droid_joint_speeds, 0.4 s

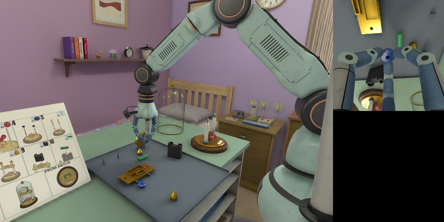R joints -20 35 94 -1 46 52, 506 188 970, 1 2 -100, 85 -52 0, 20, tips 0 -19 146, 15 9 146, -15 9 146. Torso joints 316. Base. Camera -68 681 1298, 66 -70 -27, -72 -69 3

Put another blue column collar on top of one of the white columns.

[0.36, -0.38, 0.44, 0.01, -0.08, -0.37, 0.97, 0.000, 0.000, 0.000, 0.000, 0.000, 0.000, 0.000, 0.000, 0.000, 0.000, 0.000, 0.000, 0.000]
